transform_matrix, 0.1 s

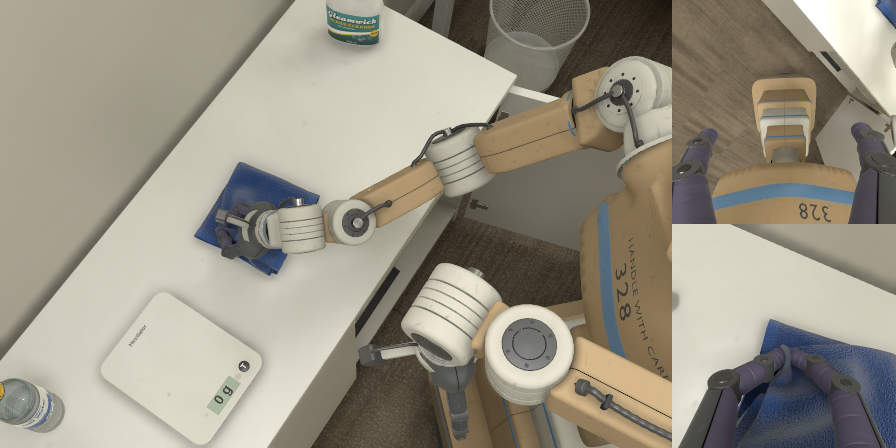R 619 -368 757, 55 -39 -74, -44 -89 14, 0, tips 0 -6 146, 0 11 147. L 362 -8 1111, -7 0 -100, 0 -100 0, 126, tips 0 75 146, 0 -74 147. Camera 490 146 1996, -5 -37 -93, -98 20 -3
right matrix: 0.709 -0.439 0.553 0.619 -0.244 -0.887 -0.391 -0.368 0.662 0.142 -0.736 0.757; gripper: 0.000; thumb: 0.000 -0.006 0.146; index: 0.000 0.011 0.147
left matrix: 0.998 0.000 -0.070 0.362 0.000 -1.000 0.003 -0.008 -0.070 -0.003 -0.998 1.111; gripper: 0.126; thumb: 0.000 0.075 0.146; index: 0.000 -0.074 0.147

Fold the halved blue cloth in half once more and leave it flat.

right matrix: 0.700 -0.469 0.538 0.623 -0.269 -0.872 -0.409 -0.371 0.661 0.142 -0.737 0.767; thumb: 0.000 0.027 0.123; index: 0.000 -0.037 0.110
